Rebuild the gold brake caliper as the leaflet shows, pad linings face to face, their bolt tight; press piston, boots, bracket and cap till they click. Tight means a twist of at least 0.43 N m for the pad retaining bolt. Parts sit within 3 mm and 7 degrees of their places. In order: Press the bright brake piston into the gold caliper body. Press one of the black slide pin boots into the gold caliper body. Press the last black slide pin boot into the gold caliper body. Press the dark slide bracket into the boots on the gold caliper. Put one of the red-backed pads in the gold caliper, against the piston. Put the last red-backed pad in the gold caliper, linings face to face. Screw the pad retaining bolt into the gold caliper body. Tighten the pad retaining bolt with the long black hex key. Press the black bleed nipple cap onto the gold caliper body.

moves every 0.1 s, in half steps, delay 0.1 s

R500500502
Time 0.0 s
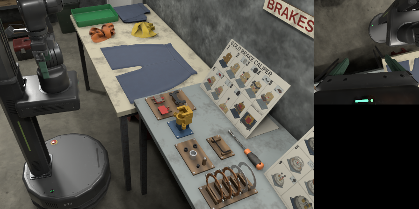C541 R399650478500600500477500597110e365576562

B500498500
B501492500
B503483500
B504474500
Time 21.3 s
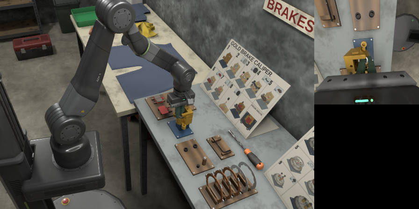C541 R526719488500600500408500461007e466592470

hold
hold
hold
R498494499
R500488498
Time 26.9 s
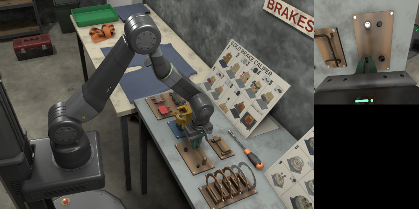C541 R543736458500600500408501461011e487603459

R488438518
R476430535
R466430552
R460436562
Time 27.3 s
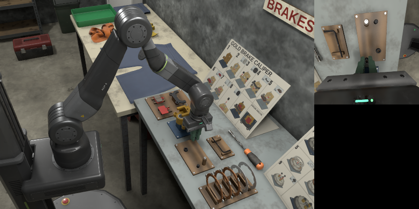C541 R541724462501600500408501461011e478597459

R460446564
R465458556
R476492537
R489526515
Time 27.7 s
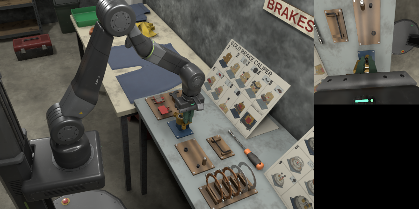C541 R533712475501600500408501461011e466590463

R497536503
R498528499
R498514499
hold
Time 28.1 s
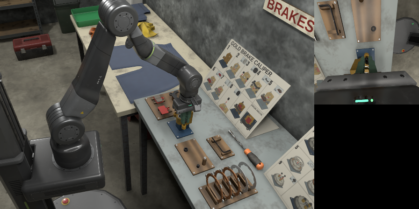C541 R532718477500600500408500461011e469592465

hold
hold
hold
hold
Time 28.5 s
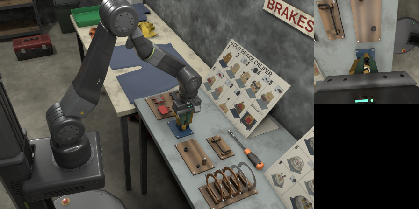C541 R532719477500600500408501461015e469592465

hold
hold
hold
R500506500
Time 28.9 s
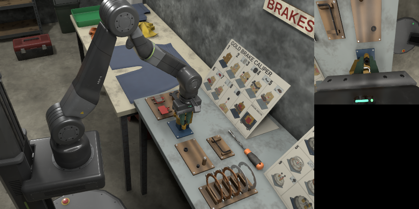C541 R532719477500600500408501461016e469592465

R500514502
R498514500
R498510499
R498510499
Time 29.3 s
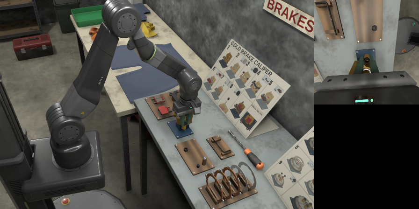C541 R532721478500600500408501461017e471593466

R498510500
R498510500
R498512499
R498516499
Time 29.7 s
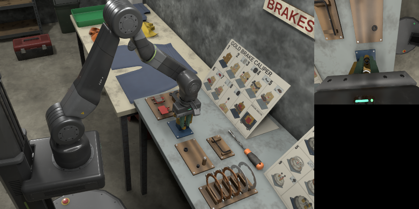C541 R532723478500600500408501461017e472594467

R498520500499500502500
hold
hold
R498510499500500500511
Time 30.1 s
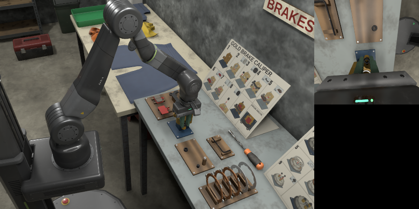C541 R532723478500600500408500460017e472595467

R498500499
R498498499
hold
hold
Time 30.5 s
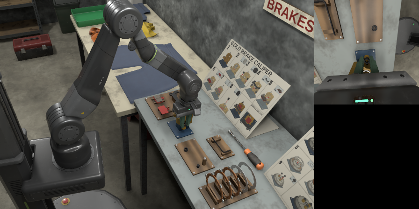C541 R532723478500600500408500460027e472594467

hold
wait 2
R500478500
R499460496500500500503
R499464471
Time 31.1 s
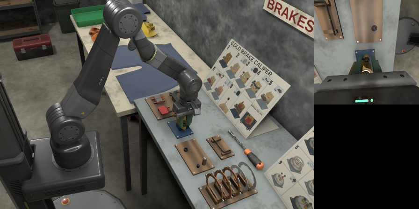C541 R532721478500600500408500460028e471594466

R498480443
R499502422
R499520416
R500534428
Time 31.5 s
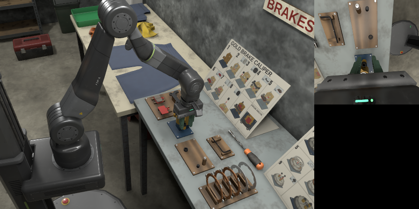C541 R532717467500600500408500460031e469591460

R499538447
R497540472
R498538490
R500532498
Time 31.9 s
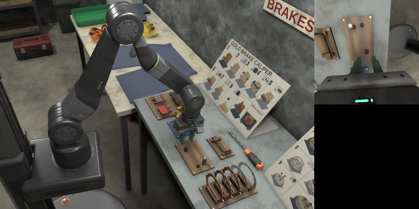C541 R532725455499600500408499460031e475594456

R498524500
R498512500
hold
hold
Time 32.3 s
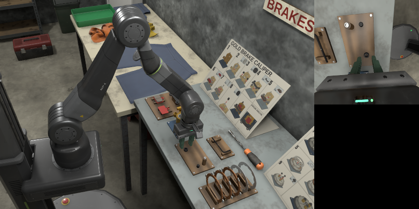C541 R532731455499600500408499460031e479596457

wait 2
R498508500
R498518500500500498500
R498524500
R496524501
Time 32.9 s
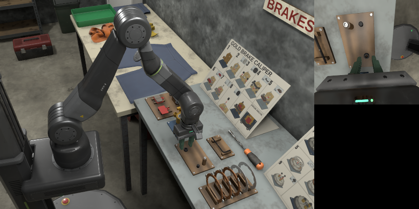C541 R532733455500600500408500460031e480598458

R498516499
hold
hold
R498498500500500500469
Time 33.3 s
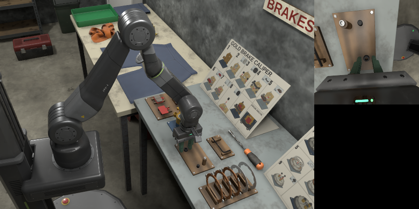C541 R532736455500600500408500460031e482599458

hold
hold
hold
hold
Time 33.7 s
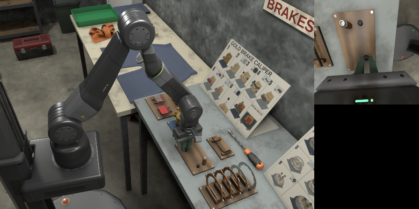C541 R532736455500600500408500460011e482599458

hold
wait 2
R498476500
R498450500
R498424499
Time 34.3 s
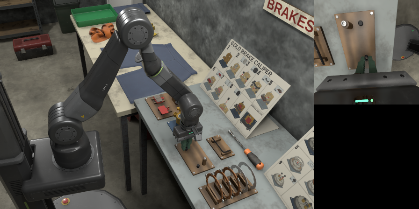C541 R532733455500600500408500460011e481598458

R496410501
R494404516
R490412535
R485438564
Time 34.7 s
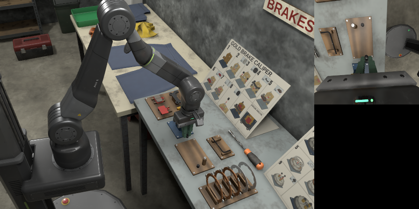C541 R531713458500600500408500461011e468590455

R480466585
R478486599
R476496601502500500500
R476500599
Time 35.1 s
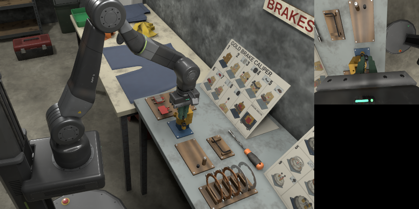C541 R527707477500600499408500460011e460587460

R477502597
R480512584
R483524564
R490536534
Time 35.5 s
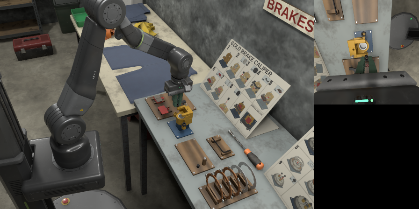C541 R523709496500600500408500461011e458588469

R496546509
R500540498
R499530496
R498514499
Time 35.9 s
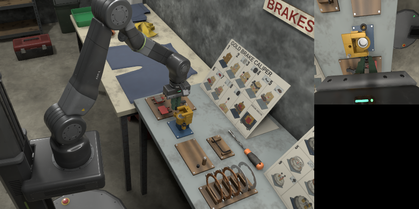C541 R522718499500600500408500460011e463592475

hold
hold
R500498498
hold
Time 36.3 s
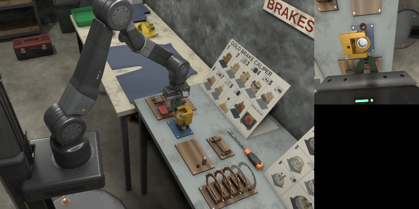C541 R522719499500600500408500460015e463593475

hold
hold
R501504496
R502510493
R501512496
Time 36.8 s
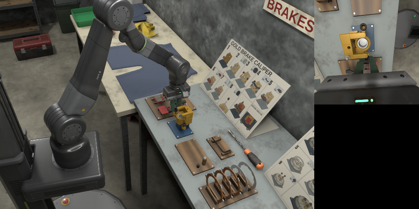C541 R522719499500600500408500460016e464593475

R498510499
R498510499
R498510499
R500510498
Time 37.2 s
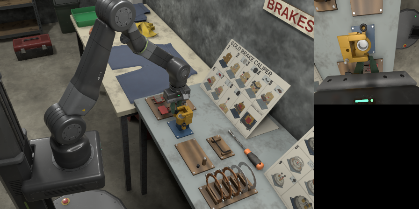C541 R523722499500600500408500460017e465594476

R500512498
R500516498
R500520498
hold
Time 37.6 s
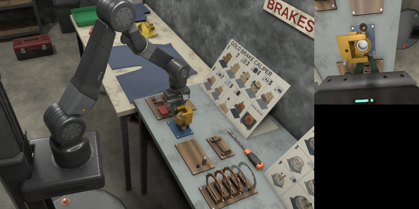C541 R523723499501600500408501460017e466594477

R500520498500500502500
hold
hold
R500510498500500500511
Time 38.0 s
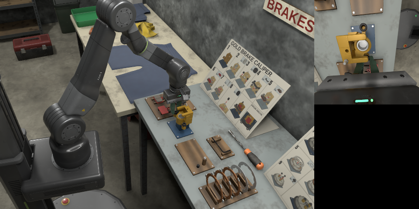C541 R523723499500600500408500460017e466595477

R500500498
R500498498
hold
hold
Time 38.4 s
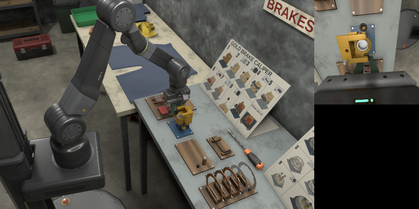C541 R523723499500600500408500460018e466594477

R498498499
hold
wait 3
R500474498500504500500
R500452502500510500540
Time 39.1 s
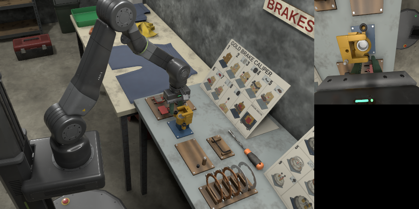C541 R523723499500600500408500460028e466594477

R502452518500530500540
R505470538500550502540
R511486551500562502540
R512498557500566500540
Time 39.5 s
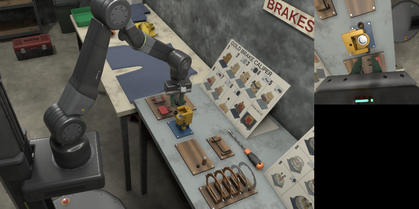C541 R524714503500600500402500482028e462592475

R511502559500568500540
R511500559500568500540
R513500559500568500525
R510500557502568500500
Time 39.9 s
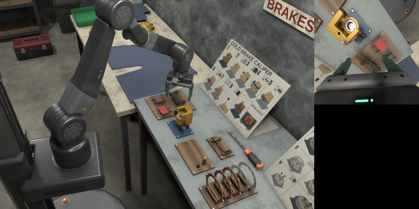C541 R527714516500600500405500532106e464596482

R511500559502568500500
R512502557500568500500
R511504551500564500500
R508510541502556500500
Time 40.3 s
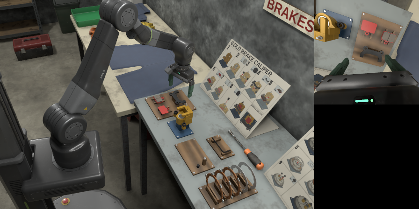C541 R530715530500600500434500575110e467601490

R504526526502538500500
R502542510500520500500
R500542500500508500500
R500530498
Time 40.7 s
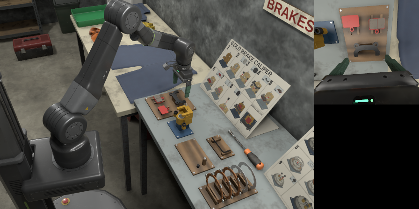C541 R531720536500600500459500591110e469606495

R497514497
hold
hold
R500498498
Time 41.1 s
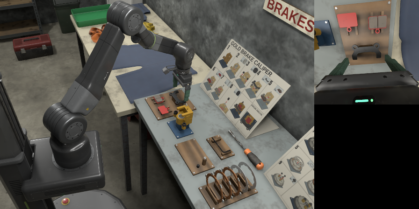C541 R531725536500600500460500592110e471608496

hold
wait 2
R501506498
R504516499501502498500
R502524500
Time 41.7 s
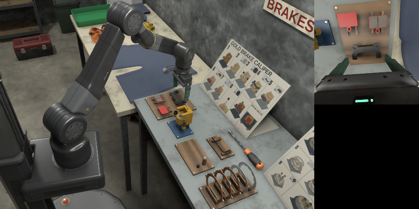C541 R531725536500600500460500592110e471609496

R498524499
R498514499
R500504498500500500500
hold
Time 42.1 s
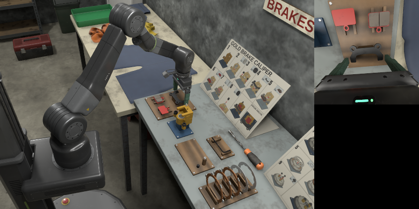C541 R532730536501600500461500592110e472611498

R500498498500500500460
R500498498500500500460
R499498496500500500460
R497498497500500500460
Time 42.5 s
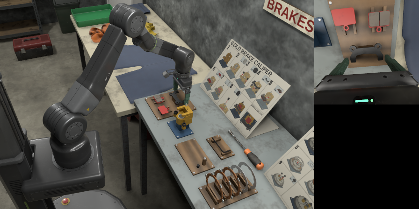C541 R532730536500600500461500592102e473611498

R498498499500500500490
R500498498500500500490
R500498498500500500490
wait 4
R498476499
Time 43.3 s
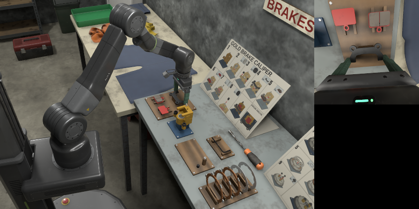C541 R532730536500600500461500592099e473611498

R498452499
R500430498
R499418496
R498404492
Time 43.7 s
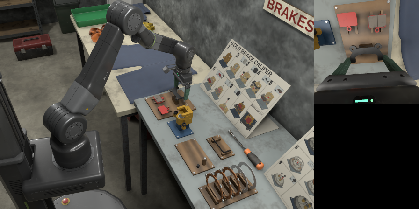C541 R532722536500600500461500592099e470607495

R496400483
R495414456
R492436428
R488464406
